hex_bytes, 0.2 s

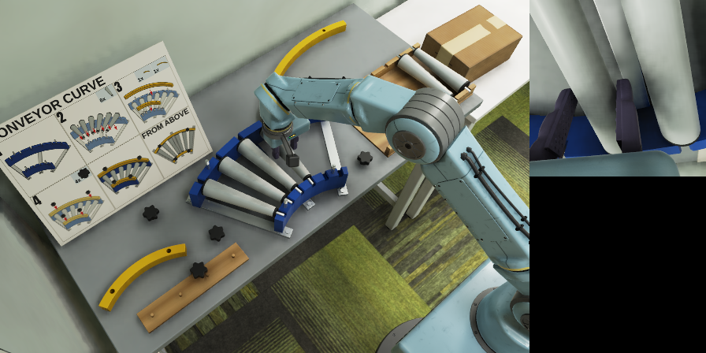R 31 940 633, 2 100 -5, -84 -1 -54, 41. Base. Camera 993, 0 86 52, 100 0 0

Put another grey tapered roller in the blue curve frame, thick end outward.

8008027F9800800800554800800800
